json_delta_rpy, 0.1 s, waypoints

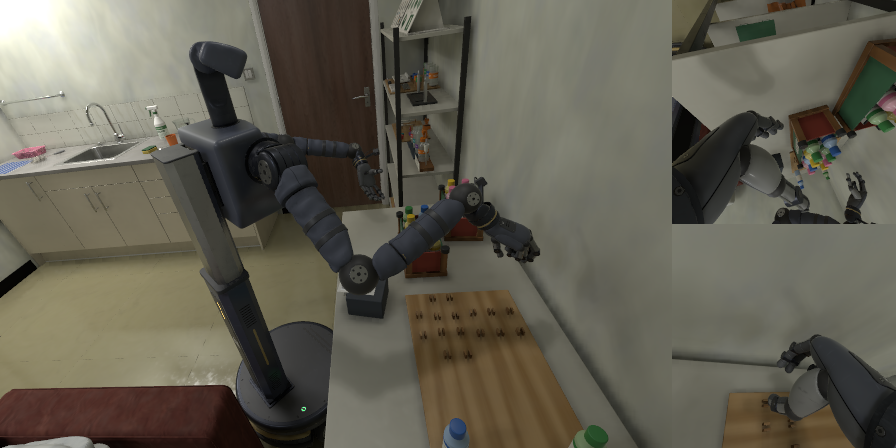R 418 -682 994, 20 -2 -98, 32 -94 9, 40, tips 15 19 124, 24 74 126, 6 74 125, -10 40 66, -22 39 60. L 575 -93 972, -28 -96 7, 9 5 99, 96, tips 15 12 123, 21 -106 124, 4 -106 125, -13 -107 122, -28 -104 102. Base. Camera -310 -907 1572, 51 67 -54, 73 -67 -13

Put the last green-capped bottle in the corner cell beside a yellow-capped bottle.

{"right": {"position": {"x": -75.9, "y": -67.6, "z": -4.0}, "rotation": {"roll": 0.9, "pitch": -2.1, "yaw": -13.6}, "grip": 0.42, "thumb": {"thumb_x": 0.1, "thumb_y": 0.1, "thumb_z": 0.0}, "middle": {"middle_x": 0.0, "middle_y": 0.4, "middle_z": 0.0}, "ring": {"ring_x": -0.1, "ring_y": 0.2, "ring_z": -0.5}, "little": {"little_x": 0.3, "little_y": 0.0, "little_z": 0.0}}, "left": {"position": {"x": 0.0, "y": 0.2, "z": 0.1}, "rotation": {"roll": 0.4, "pitch": 0.3, "yaw": 0.3}}}
